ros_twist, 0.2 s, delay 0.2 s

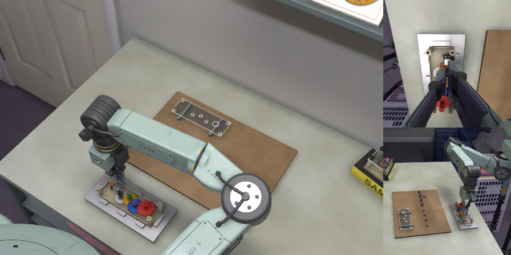R 507 292 91, -1 -1 -100, 99 14 -1, 2. Base. Camera 148 -277 1148, 46 40 -80, 66 -75 1

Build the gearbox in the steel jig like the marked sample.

twist: {linear: {x: 0.000, y: 0.000, z: 0.000}, angular: {x: 0.00, y: 0.00, z: 0.00}}
gripper: {position: 0.000}
cmd_vel: {linear: {x: 0.000, y: 0.000}, angular: {z: 0.00}}
